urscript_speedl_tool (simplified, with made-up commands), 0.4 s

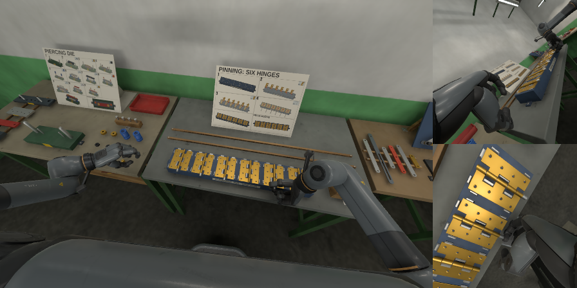R 208 619 232, -80 56 21, 49 81 -32, 5, tips 17 31 108, 25 61 109, 6 44 74, -13 40 67. L -329 581 351, 55 77 32, -67 64 -38, 15, tips 17 -24 108, 26 -68 109, 6 -44 75, -13 -40 67. Base. Head 6 54. Camera 676, 0 81 59, 100 0 0

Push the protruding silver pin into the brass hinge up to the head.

right: speedl(in_tool([-0.005, 0.001, -0.014, 0.03, 0.01, 0.04]), a=5)
right: rq_move(236)
right: set_thumb([0.000, -0.003, 0.000])
right: set_index([0.001, 0.006, 0.000])
right: set_middle([0.000, 0.000, 0.000])
right: set_ring([0.000, 0.000, 0.000])
left: speedl(in_tool([0.000, 0.000, 0.000, 0.00, 0.00, 0.00]), a=5)
left: rq_move(213)
left: set_thumb([0.000, 0.000, 0.000])
left: set_index([0.000, 0.000, 0.000])
left: set_middle([0.000, 0.000, 0.000])
left: set_ring([0.000, 0.000, 0.000])
set_base([0.000, 0.000, 0.000])
set_head([0.00, 0.00])
